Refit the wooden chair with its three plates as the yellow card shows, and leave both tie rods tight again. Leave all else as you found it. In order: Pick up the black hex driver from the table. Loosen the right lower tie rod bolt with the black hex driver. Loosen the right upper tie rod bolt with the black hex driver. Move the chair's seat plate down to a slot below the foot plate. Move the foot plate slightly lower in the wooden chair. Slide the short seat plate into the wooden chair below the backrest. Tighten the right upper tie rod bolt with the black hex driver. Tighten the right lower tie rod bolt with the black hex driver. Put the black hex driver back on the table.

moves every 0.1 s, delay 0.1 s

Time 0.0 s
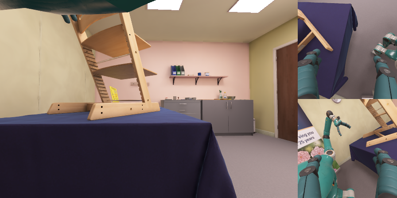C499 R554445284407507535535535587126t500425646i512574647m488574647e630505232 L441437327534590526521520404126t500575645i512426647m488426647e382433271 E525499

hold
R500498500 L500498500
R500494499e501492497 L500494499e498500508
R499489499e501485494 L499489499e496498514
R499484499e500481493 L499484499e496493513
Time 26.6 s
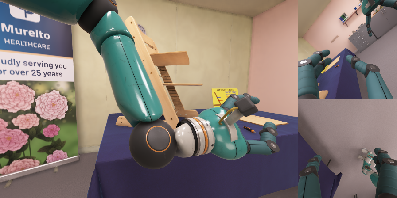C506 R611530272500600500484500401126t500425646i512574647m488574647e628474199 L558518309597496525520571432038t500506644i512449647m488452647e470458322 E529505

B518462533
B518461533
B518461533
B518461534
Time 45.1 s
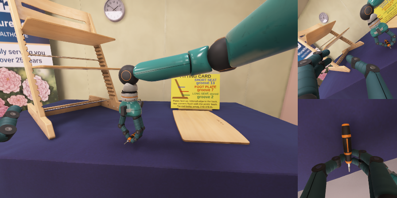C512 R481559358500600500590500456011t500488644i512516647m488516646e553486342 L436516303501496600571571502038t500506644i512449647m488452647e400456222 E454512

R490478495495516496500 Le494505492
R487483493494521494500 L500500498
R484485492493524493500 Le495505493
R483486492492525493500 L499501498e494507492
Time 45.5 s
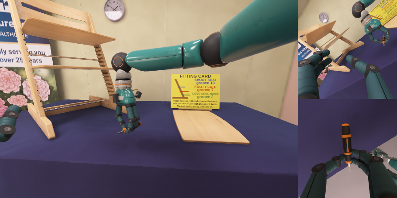C512 R477549355506600493577491437011t500488644i512516647m488516646e547484342 L436515303501496600571570502038t500506644i512449647m488452647e398458220 E454512

R484486492492526494500 Le494506492
R484486492492526495500 L500500499e495505493
R484485493492525495500 L500499499e495505493
R484486492491525496500 Le496506494
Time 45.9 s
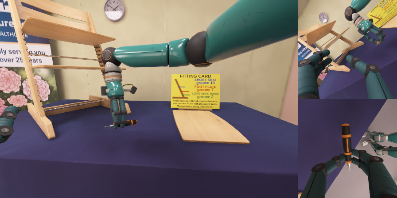C512 R470543351509597478546476414011t500488644i512516647m488516646e536483341 L436515302501496600571571502038t500506644i512449647m488452647e396461216 E454512

R485487492490525498500 Le496506494
R485485493490526500500
R486486493490526500500
R486486492490525500500
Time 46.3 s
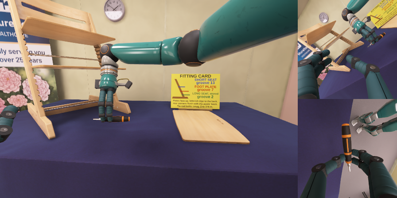C512 R463536348501592462509462408011t500488644i512516647m488516646e531483341 L436515302501496600571570502038t500506644i512449647m488452647e394463214 E454512

R485486491490525500500
R485486492490526502500
R486486492490526504500e518501503
R487486492491525505500
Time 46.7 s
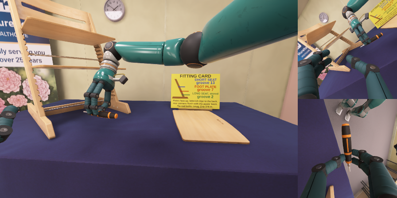C512 R456530344483586451475449418011t500488644i512516647m488516646e534484341 L436515302501496600571570502038t500506644i512449647m488452647e394463214 E454512

R487486491491525505500
R486486490491526506500
R486486491492526506500
R486487491493526507500
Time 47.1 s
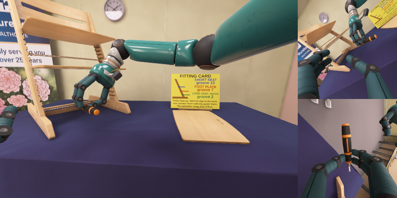C512 R449524340458577452452436440011t500488644i512516647m488516646e544486342 L436515302501496600571570502038t500506644i512449647m488452647e394463214 E454512

R486487490494525508500
R486486490495525509500e525494499
R486486490496526509500
R486487490496525509500
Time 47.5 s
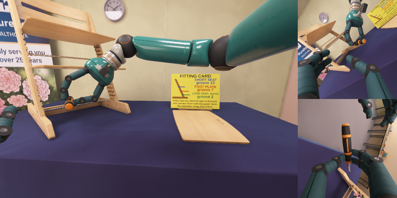C512 R442518336433567467442426467011t500488644i512516647m488516646e555485342 L436515302501496600571570502038t500506644i512449647m488452647e394463214 E454512

R486489490497524509500
R487488490497522509500
R489488491497519508500 L500500500
R492492494498515506500
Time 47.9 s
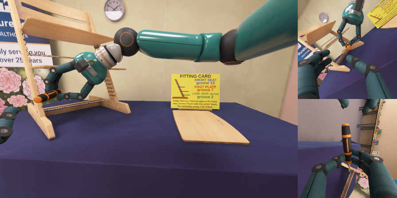C512 R436512332418556492445417491011t500488644i512516647m488516646e559482342 L436516302501496600571570502038t500506644i512449647m488452647e394463214 E454512

R494495496499510504500
R496497498499505503500
R499499501499502501500
hold
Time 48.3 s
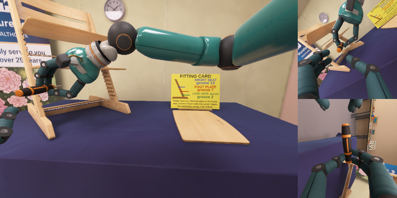C512 R433510330414550504450413502011t500488644i512516647m488516646e558486341 L436516302501496600571570502038t500506644i512449647m488452647e394463214 E454512

hold
L500500504
L500500509
L501500515501500500500
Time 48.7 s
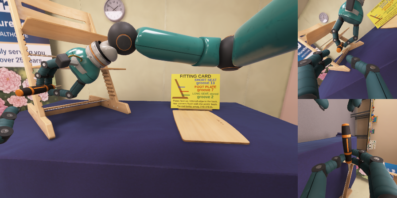C512 R433510330414550504450414502011t500488644i512516647m488516646e558486341 L436516303501496600571570502038t500506644i512449647m488452647e394463214 E454512

L501500519502500500500
L501500523502500500500
L500498524
L500498521
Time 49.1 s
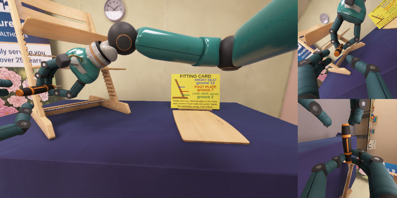C512 R433510330414550504450414502011t500488644i512516647m488516646e558486341 L436516311501494600571570503038t500506644i512449647m488452647e397465219 E454512

L500498516
L499499510
L499499506
hold
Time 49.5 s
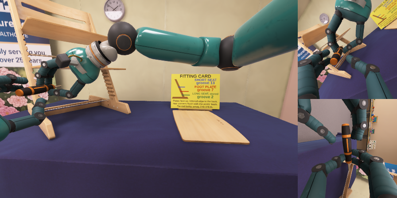C512 R433510330414550504450414502011t500488644i512516647m488516646e557486341 L436515318501494600571570504038t500506644i512449647m488452647e399466222 E454512

hold
L500500500
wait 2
Lt500493500i500505503m500505503
Lt500477498i500517507m500516507
Lt500463492i500530509m500529509
Lt500462487i500533507m500531506
